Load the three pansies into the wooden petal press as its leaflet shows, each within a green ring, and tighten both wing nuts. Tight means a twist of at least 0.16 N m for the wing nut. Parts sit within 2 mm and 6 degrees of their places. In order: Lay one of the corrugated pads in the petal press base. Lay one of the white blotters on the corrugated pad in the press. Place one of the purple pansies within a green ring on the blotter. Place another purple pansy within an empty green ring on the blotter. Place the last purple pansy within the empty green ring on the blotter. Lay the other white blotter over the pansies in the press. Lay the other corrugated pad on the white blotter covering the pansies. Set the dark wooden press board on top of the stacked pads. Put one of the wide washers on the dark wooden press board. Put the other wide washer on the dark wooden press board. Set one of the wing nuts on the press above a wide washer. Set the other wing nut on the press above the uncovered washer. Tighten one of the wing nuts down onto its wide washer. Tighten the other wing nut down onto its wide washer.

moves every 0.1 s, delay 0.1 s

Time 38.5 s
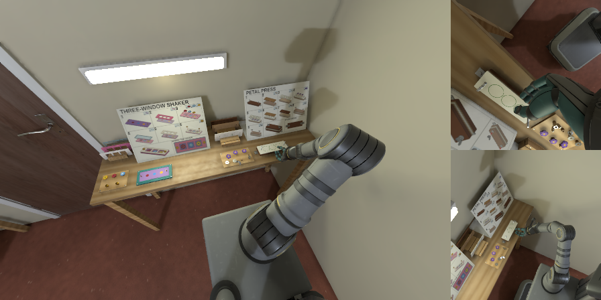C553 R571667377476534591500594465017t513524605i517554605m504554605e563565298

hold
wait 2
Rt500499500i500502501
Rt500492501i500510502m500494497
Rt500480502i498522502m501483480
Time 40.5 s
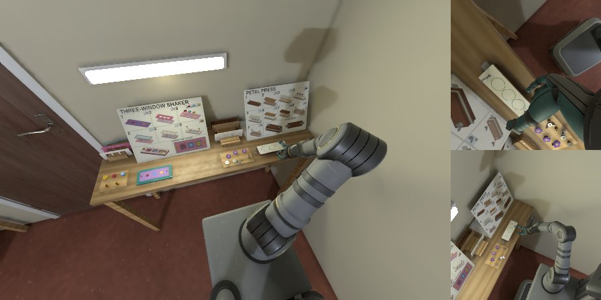C553 R570661377466533588512594469039t513502600i513572596m505537563e560562296

R494493503506479489500t500511490i500497495
R493497503506479489500t500504495i500497498
R493499503506479489500t500503498
R492499503506479489500t500502499
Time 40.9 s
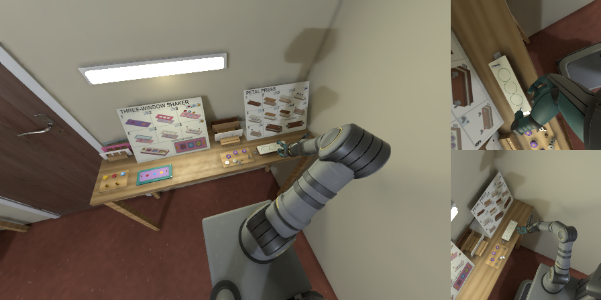C553 R567660378449533580531593481027t513512591i513566591m505537563e561562295

R492499503507480488500t500504500i500497500m500500498
R492499503507480488500t500501500i500499500m500499500
R492500504507480488500t500502500i500497500m500500499
R492500504506479489500t501500500i500500501m500500501
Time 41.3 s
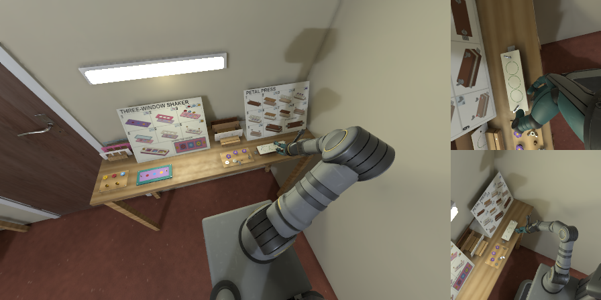C553 R564660378438535570545589495023t513514590i513564591m505536562e563563294

R491500504506479489500
R492499503506479489500t500499500i500501500
R492499504506480489500
R492499504506480489500
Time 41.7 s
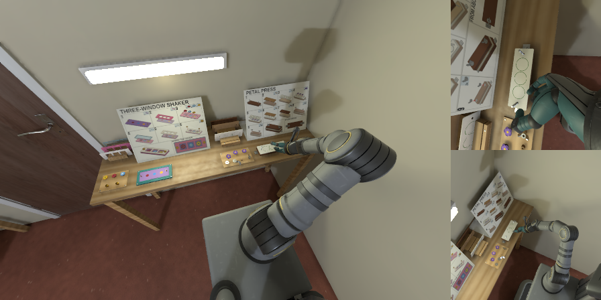C553 R561660379426540554556581516024t513514590i513564591m505537562e565565294

R491499504506480489500
R490499504507479488500
R491499504507479488500
R491499504507479488500
